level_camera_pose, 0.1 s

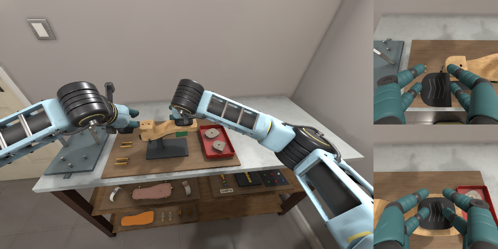R -14 330 464, -7 71 70, 99 0 11, 21, tips 19 -19 131, 19 19 131, -19 19 131, -19 -19 131. L -212 309 386, -7 73 68, 99 0 10, 34, tips 19 25 131, 19 -25 131, -19 -31 132, -19 31 132. Base. Camera 537, 0 64 77, 100 0 0
R496583366493571570599500511021t500500500i500500500m500500500r500500500 L447577346493573568599500510034t500500500i500500500m500500500r500500500 B500500500

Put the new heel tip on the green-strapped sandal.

R497583366493571570599500511022i500501500m500499501r500500501 L458577349494572569600500509034m500535486r500464487
